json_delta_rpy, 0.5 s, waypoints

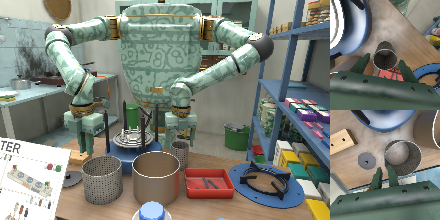R 524 -154 142, 0 -1 -100, 25 97 -1, 18. L 350 130 100, 0 1 -100, -27 96 1, 80. Base. Camera 1066 169 463, -94 -13 -30, -14 99 2

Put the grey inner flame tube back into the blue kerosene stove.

{"right": {"position": {"x": -0.1, "y": 0.1, "z": 0.1}}, "left": {"position": {"x": 0.4, "y": 1.1, "z": -16.5}, "rotation": {"roll": 0.0, "pitch": -0.1, "yaw": 0.0}}, "base": {"forward": 0.0, "left": -0.1, "turn_left": 0.0}}
